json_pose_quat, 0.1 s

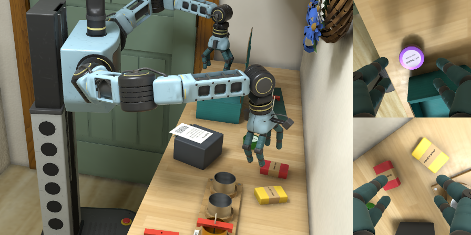R 569 -396 120, 21 5 -98, -64 -75 -18, 71, tips 19 -44 131, 19 44 131, -19 44 131, -19 -44 131. L 494 302 91, 0 0 -100, 88 -47 0, 70, tips 19 43 131, 19 -43 131, -19 -43 131, -19 43 131. Base. Camera 291 -1481 785, 2 88 -47, 100 0 5
{"right": {"position": [0.569, -0.396, 0.120], "rotation": [0.060, -0.930, 0.351, -0.092], "gripper": 0.071, "thumb": [0.019, -0.044, 0.131], "index": [0.019, 0.044, 0.131], "middle": [-0.019, 0.044, 0.131], "ring": [-0.019, -0.044, 0.131]}, "left": {"position": [0.494, 0.302, 0.091], "rotation": [0.001, -0.858, -0.513, 0.002], "gripper": 0.070, "thumb": [0.019, 0.043, 0.131], "index": [0.019, -0.043, 0.131], "middle": [-0.019, -0.043, 0.131], "ring": [-0.019, 0.043, 0.131]}, "base": [0.000, 0.000, 0.000]}

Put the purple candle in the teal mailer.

{"right": {"position": [0.581, -0.427, 0.104], "rotation": [0.035, -0.986, 0.124, -0.105]}, "left": {"position": [0.494, 0.302, 0.055], "rotation": [0.002, -0.855, -0.518, 0.002]}}
